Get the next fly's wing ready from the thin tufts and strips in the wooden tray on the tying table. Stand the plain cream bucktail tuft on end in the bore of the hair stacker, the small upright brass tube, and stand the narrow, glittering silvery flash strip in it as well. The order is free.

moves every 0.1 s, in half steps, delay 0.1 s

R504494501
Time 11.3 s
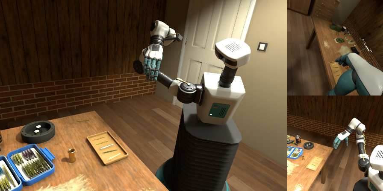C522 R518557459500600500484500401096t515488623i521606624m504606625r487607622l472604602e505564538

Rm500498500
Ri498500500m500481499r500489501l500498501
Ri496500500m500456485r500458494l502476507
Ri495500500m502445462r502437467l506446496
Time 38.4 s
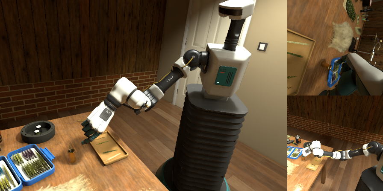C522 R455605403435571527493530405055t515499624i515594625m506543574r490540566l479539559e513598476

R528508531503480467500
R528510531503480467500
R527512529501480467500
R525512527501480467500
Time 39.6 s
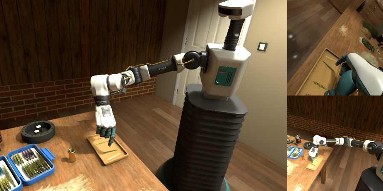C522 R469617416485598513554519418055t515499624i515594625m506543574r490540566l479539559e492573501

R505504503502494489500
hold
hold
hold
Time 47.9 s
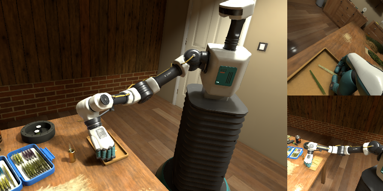C522 R472634401500600500572500431000t518537606i519557607m506544574r490540566l479539560e504587475

Rt500497500i500501501
Rt501504497i501496498m500500499r500500498l500500499
Rt501512493i502490494m500500497r500500497l501500497
R503506505t502517490i503485491
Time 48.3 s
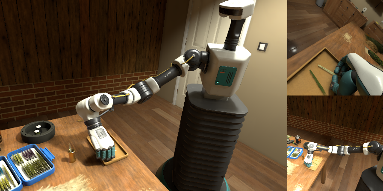C522 R471634401500600500572500431000t518537605i519555606m506544574r490540566l479539560e504587475

R503506505m500500497r500500497l501501497
Rt502517490i503484491m500500497r500500497l501500497
Rm500500497r500500497
Rm500500497r500500497l500500498
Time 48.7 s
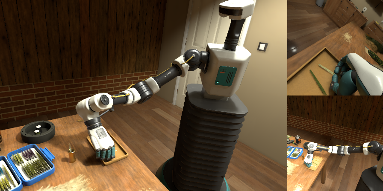C522 R471634401500600500572500431000t518538605i519555606m507544570r490540562l479540556e504587475

Rm500500497r500500497l500500498
hold
R501506506t502517489m500500497r500501498l500501498
R501502506
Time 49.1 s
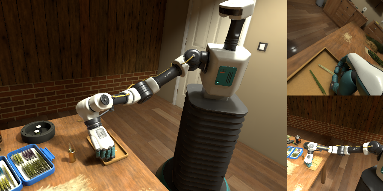C522 R471634401500600500572500431000t518538605i519555606m507544566r491540558l479540553e504587475

R503494505
R503484505m500501498r499501499l500501499
R500466502499504504500
R496444499499510513500
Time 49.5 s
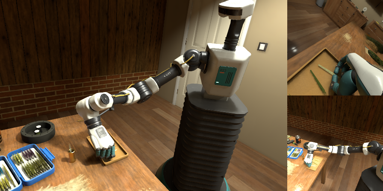C522 R471633402500600500572500431000t518538606i519554607m507544564r490541557l479541552e504587476

R488428494498516519500r500501499
R479420490500520525500
R470422484498524527500
R463428480498524527500
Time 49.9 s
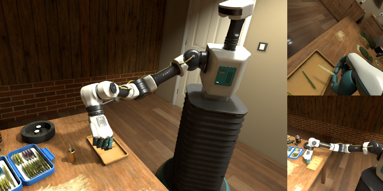C522 R467619400485599500563510423000t518538606i519554607m507545563r490542556l478541551e501585481

R458440477498524527500
R455448475498524529500
R453458474498524529500
R453464476498524529500
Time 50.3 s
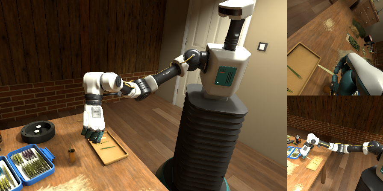C522 R457608395467594503545519413000t518538606i519554607m507545563r490542556l478541551e502583475

R455474475498524529500
R458478477499524531500
R460486478499522531500
R467490481499522531500
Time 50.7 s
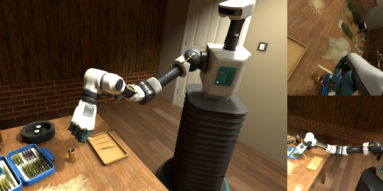C522 R447602390450586509526525407000t518538606i519554607m507545563r490542556l478541551e507583466

R476494487498522527500
R486496493499518523500
R493498497500512516500
hold
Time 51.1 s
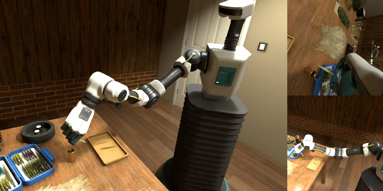C522 R441601388438577516508527404000t518538606i519554607m507545563r490542556l478541551e512585460

hold
R502496502500500502500
hold
hold
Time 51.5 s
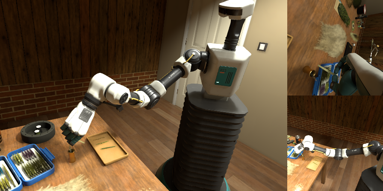C522 R441602387437575517506527404000t518538606i519554607m507545563r490542556l478541551e513586460

R497494505499506506500
R494492510499512515500
R491492512499518523500
R489494513498522527500
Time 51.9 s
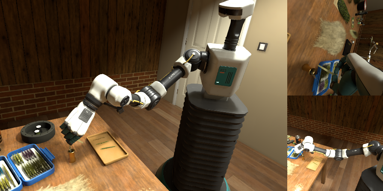C522 R440601389433571521499527404000t518538606i519554607m507545563r490542556l478541551e514587460

R487496513498526529500
R489498513498526529500
R492498512498524529500
R494500512498524529500
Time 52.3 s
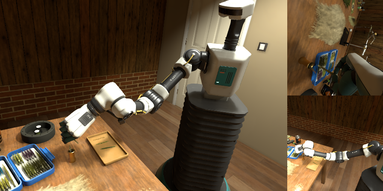C522 R436600391425558532477523405000t518538606i519554607m507545563r490542556l478541551e518592459

R494504512499524531500
R496506511499524531500
R500508510499524531500
R502510508498526529500
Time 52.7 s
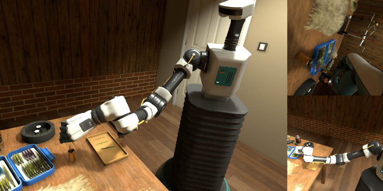C522 R435601394421542545457515411000t518538606i519554607m507545563r490542556l478541551e522595458

R504512507498524529500
R506512507498524529500
R508512506500520525500
R507508503500514518500
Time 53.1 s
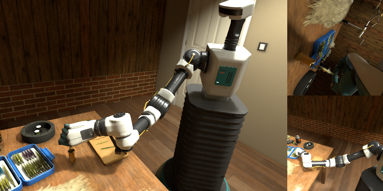C522 R435604395424527558440504420000t518538606i519554607m507545563r490542556l478541551e526596455

R505502503500506510500
R503498503
R503496503
hold
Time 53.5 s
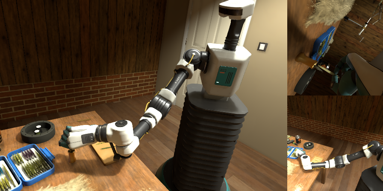C522 R436605396425523562437500423000t518538606i519554607m507545563r490542556l478541551e528595453

hold
R502498502
R503502503
R503504503
R503506503
R502506502
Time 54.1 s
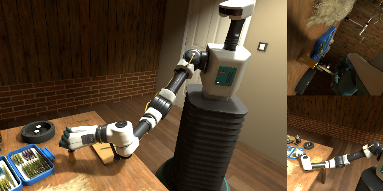C522 R436606396425523562437500422000t518538606i519554607m507545563r490542556l478541551e528595453

R502506502
R502504502
R505506503
R505508503
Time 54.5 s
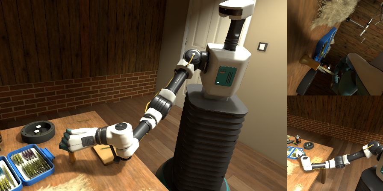C522 R436608396425523562437500422000t518538606i519554607m507545563r490542556l478541551e528595452

R505508503
R502506502
R502506502
R502508502
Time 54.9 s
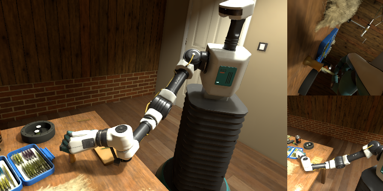C522 R436611396425523562437501423000t518538606i519554607m507545563r490542556l478541551e529596453

R504508501
R504508501i503484488r500501500
R504506501
R502508502
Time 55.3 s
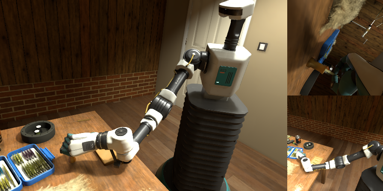C522 R436613395425523562437500422000t518538606i519554607m507545563r490542556l478541551e529596452

R502508502
R503506503
R503506503
R503508503
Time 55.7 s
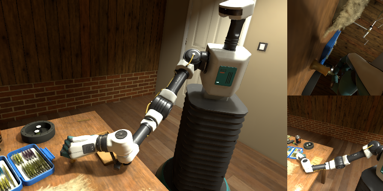C522 R436616395425522562437500422000t518538606i519554607m507545563r490543556l478541551e529595452

R504506501
hold
hold
hold
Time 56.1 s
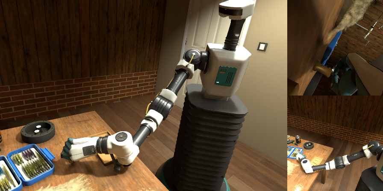C522 R437618395425523562437501422000t518538606i519554607m507545563r490543556l478541551e529595451

Rt501510494i501491494
R502496502t500501500i500499500
R504496501t500498500i500502500
R506494501t500496501i500504500
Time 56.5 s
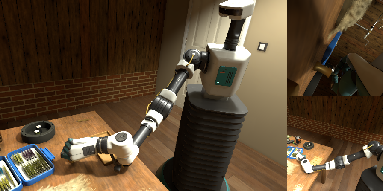C522 R437618395425522562437501423000t518537606i519555608m507545563r490543556l478541551e529595451

R508486498t500491500i499510500m500499502r500499502l500499501
R510478498t499484501i498518500m500499506l500499503
R517468492m500498507r500498506l500499503
R524460486t499491501m500499507r500499504l501499505
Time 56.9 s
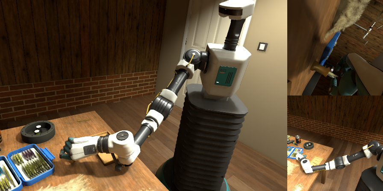C522 R438615394425523562437500422016t517525607i518569608m507544567r490542558l478540553e530595451

R530450479t499497499i499503500m500500505l500500503
R533442476m500501504r500500502l500500503
R535438475l500500502
R533440476r500500502
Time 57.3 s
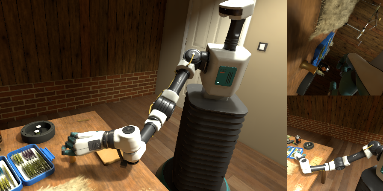C522 R444606390424523562437500422024t516520606i516574607m507543573r490541563l478540557e532595449

R529454481r500500502l500500501
R522464487r500500502l500500501
R511480495
Rr500500501
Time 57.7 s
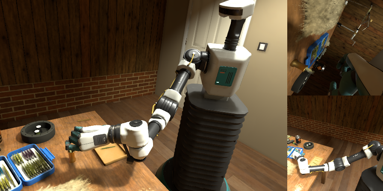C522 R449598386425523562437500422024t516520606i516574607m507544574r490541565l478540559e535593445

Rl501499501
hold
hold
hold
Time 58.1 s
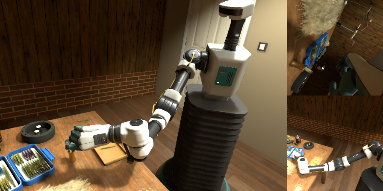C522 R448598386425523562437501422024t516520606i516574607m507544574r490541566l479539560e535592445

hold
hold
hold
hold
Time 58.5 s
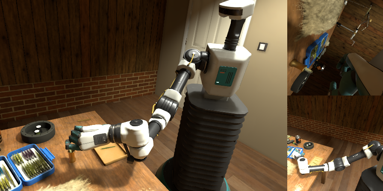C522 R448598386425523562437500422024t516520606i516574607m507544574r490541566l479539560e535592445

done
